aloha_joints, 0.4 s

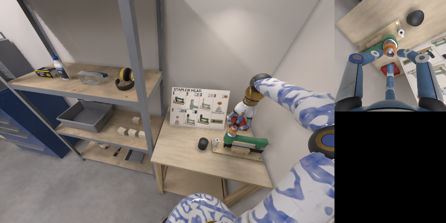R joints 39 32 50 82 -25 77 -24, 552 -46 244, 1 0 -100, 80 60 0, 37, tips 0 -27 147, 23 13 146, -23 13 147. Torso joints 461. Head 18 42. Camera 19 177 732, 71 23 -67, 31 -95 0
[0.677, 0.558, 0.880, 1.435, -0.433, 1.344, -0.426, 0.26, 0.000, -0.027, 0.147, 0.023, 0.013, 0.146, -0.023, 0.013, 0.147, 0.461, 0.316, 0.733]

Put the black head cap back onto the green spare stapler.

[0.640, 0.549, 0.978, 1.475, -0.461, 1.361, -0.532, 0.46, 0.000, -0.043, 0.147, 0.038, 0.021, 0.146, -0.037, 0.021, 0.147, 0.460, 0.315, 0.733]
